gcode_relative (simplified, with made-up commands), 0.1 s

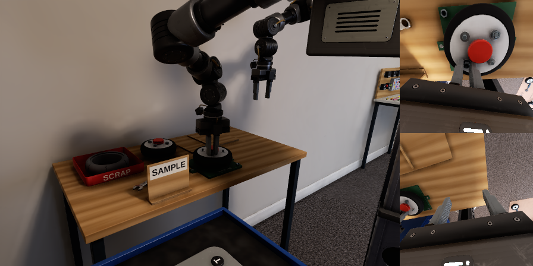R 440 -300 1066, 0 0 -100, -26 -96 0, 70. L 443 72 914, 0 0 -100, -53 -85 0, 14. Base. Camera -46 770 1255, 59 -75 -30, -79 -62 1

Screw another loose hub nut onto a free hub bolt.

T2 G91 G1 X0.0 Y0.0 Z0.0 A0.0 B0.0 C-11.9 S9.9
